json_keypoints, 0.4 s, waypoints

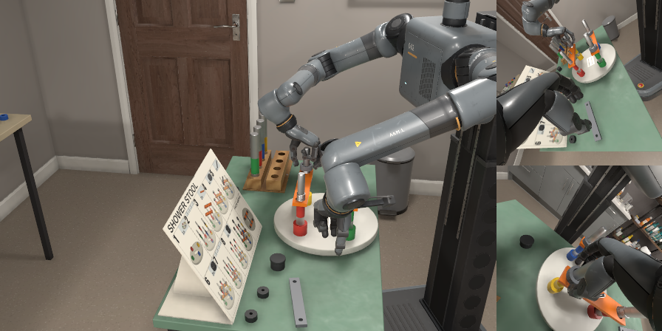R 426 -86 176, 0 2 -100, -95 31 0, 44, tips 17 16 123, 26 77 124, 6 77 125, -13 40 66. L 486 400 231, 0 0 -100, 0 100 0, 49, tips 17 -14 123, 27 -79 125, 6 -79 125, -13 -40 67. Base. Camera 801 1314 916, -12 -88 -46, -99 15 -3
{"right": {"points": [425.5, -87.4, 295.8, 456.6, -95.3, 175.8, 395.5, -75.7, 175.9], "thumb": [16.7, 16.4, 123.3], "index": [26.3, 76.7, 124.5], "middle": [5.6, 77.2, 124.7], "ring": [-13.1, 40.3, 66.3]}, "left": {"points": [485.7, 399.7, 351.4, 486.2, 434.5, 231.6, 486.1, 365.7, 231.3], "thumb": [17.1, -14.0, 123.4], "index": [26.5, -79.3, 124.6], "middle": [5.6, -79.3, 124.6], "ring": [-13.1, -40.4, 66.9]}, "base": [0.0, 0.0, 0.000]}

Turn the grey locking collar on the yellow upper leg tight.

{"right": {"points": [425.6, -87.6, 296.0, 455.8, -94.9, 176.0, 396.1, -77.1, 176.1], "thumb": [16.7, 17.3, 123.3], "index": [26.3, 75.7, 124.5], "middle": [5.6, 75.2, 124.7], "ring": [-13.2, 40.3, 66.4]}, "left": {"points": [485.4, 399.2, 351.8, 486.0, 434.1, 231.9, 485.9, 365.0, 231.7], "thumb": [17.0, -14.1, 123.4], "index": [26.8, -79.6, 124.5], "middle": [5.6, -79.4, 124.5], "ring": [-13.2, -40.4, 67.0]}}
